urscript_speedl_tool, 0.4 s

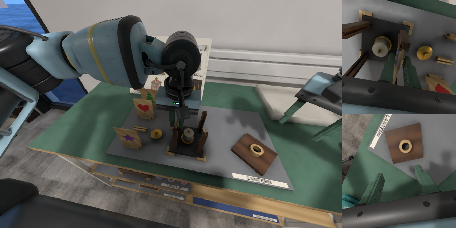R 331 234 177, 0 100 0, -60 0 80, 60. L 19 290 234, 0 100 0, -98 0 19, 17. Base. Head 10 46. Camera 411, 0 73 69, 100 0 0

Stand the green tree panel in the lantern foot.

speedl(in_tool([0.000, 0.000, 0.000, 0.00, 0.00, 0.00]), a=5) # right
rq_move(116) # right
speedl(in_tool([-0.013, 0.010, -0.086, 0.00, 0.00, -0.36]), a=5) # left
rq_move(216) # left
set_base([0.000, 0.000, 0.000])
set_head([0.00, 0.00])
